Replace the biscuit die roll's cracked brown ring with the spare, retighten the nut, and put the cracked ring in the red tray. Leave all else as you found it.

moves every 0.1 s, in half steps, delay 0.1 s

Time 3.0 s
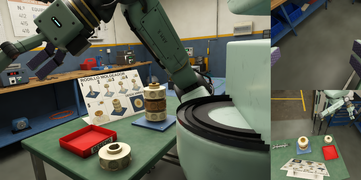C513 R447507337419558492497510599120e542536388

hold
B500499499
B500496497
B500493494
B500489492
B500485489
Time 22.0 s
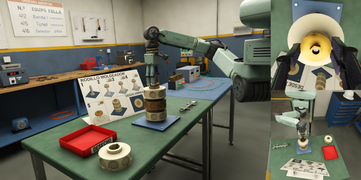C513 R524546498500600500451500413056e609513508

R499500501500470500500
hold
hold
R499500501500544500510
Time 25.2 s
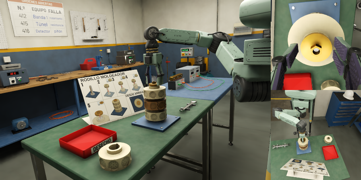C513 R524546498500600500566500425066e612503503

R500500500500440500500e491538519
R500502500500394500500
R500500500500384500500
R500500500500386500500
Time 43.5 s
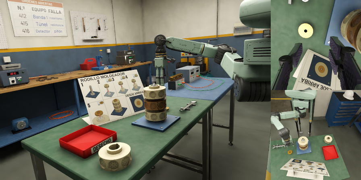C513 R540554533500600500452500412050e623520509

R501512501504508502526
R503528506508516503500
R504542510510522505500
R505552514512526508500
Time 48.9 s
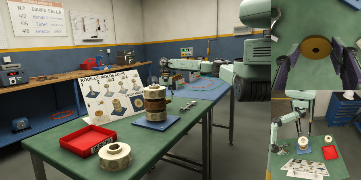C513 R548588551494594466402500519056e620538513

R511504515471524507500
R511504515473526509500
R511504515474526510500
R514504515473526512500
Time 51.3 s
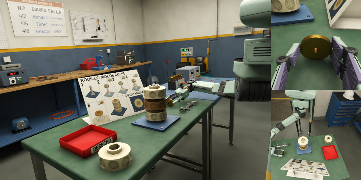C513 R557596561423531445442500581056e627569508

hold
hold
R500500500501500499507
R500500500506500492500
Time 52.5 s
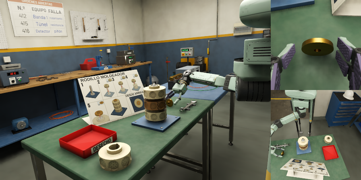C513 R557595561437563455442500581076e636559508

R499496499524500467500
R497498497524500467500
R496498498524500467500
R496498498524500467500
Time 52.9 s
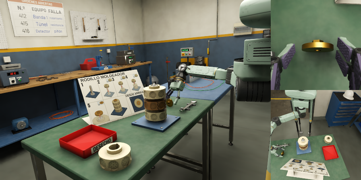C513 R556594561454582467442500581076e638549508

R496496498524498470500
R497498497524498467500
R497498497524500467500
R497498497522500468500
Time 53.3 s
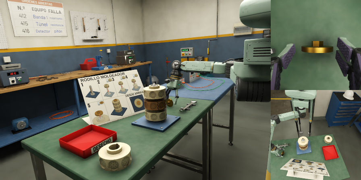C513 R556594560475595482441500581076e636539509

R496498498522500468500
R496498498524500467500
R497500497524500467500
R497500497524500467500
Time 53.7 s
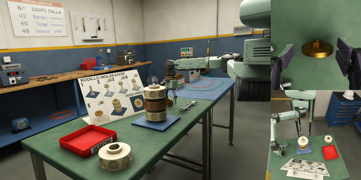C513 R555594560497600498442500581076e631530509

R496500498522500468500
R496500498522500468500
R497500497524500467500
R496502496524500467500
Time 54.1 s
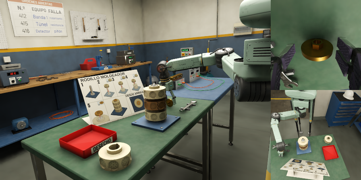C513 R555594560520597514442500581076e622523510

R497502497522500468500
R496502498522500468500
R496500498521500470500
R496500498518500475500
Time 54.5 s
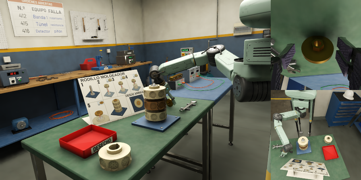C513 R554594559541587529442500581076e611519510

R499500499516500479500
R499502499513500482500
R497502497513498482500
hold
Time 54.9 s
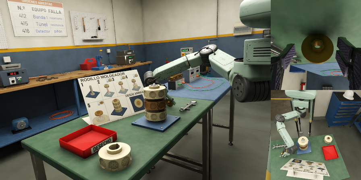C513 R553594559554575539442500581076e602519509

R500500500503500494500
hold
hold
R497500500499500501494
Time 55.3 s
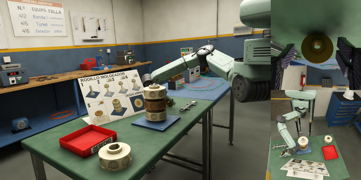C513 R553594559558570541442500581076e599519509

R496500501499500501478
hold
hold
hold
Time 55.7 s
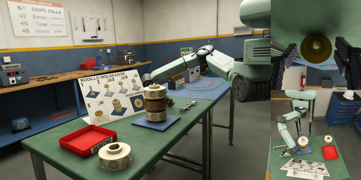C513 R553595559557571541442500581066e598519509

hold
hold
R501500501
R503500503495500507500
R507498505489500515500
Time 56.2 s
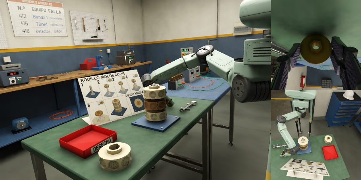C513 R553595559557571541442500581056e599519509

R508498506485500522500
R510500507482500525500
R510500507479500527500
R511500509478500529500
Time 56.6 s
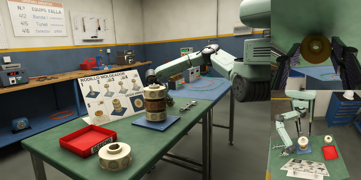C513 R554594560547582534442500581056e607519510

R512502508479500527500
R512504508480500529500
R511504506480500529500
R510504507478500529500
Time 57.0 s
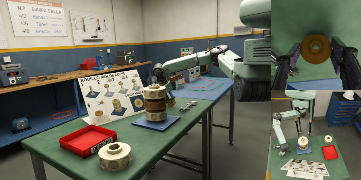C513 R556594561529594521442500581056e618520510

R511506509478500529500
R511506509479500530500
R510508507485500525500
R508506506488500517500
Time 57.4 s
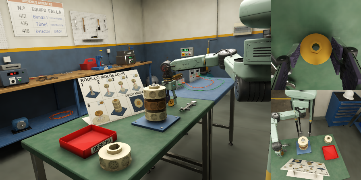C513 R558595563508600506441500581056e628526509

R507508505494500508500
R507510505
R507510505500500500500
R504510504
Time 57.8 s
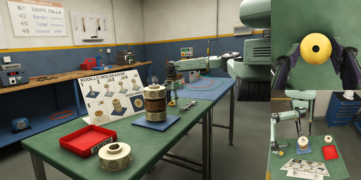C513 R560597564500600500442500581056e632530509

R504510504
R503510503
R501508501
R501504501
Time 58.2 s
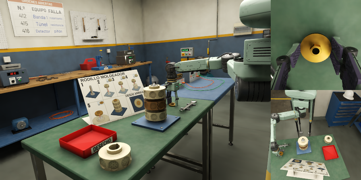C513 R561599565500600500441500581056e632531509

hold
hold
R500500500
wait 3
R500500500500500500510
hold
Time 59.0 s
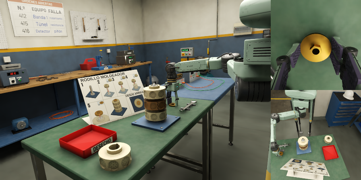C513 R561599565500600500442500581056e632531509

hold
hold
R500490500500500500510
R499466499
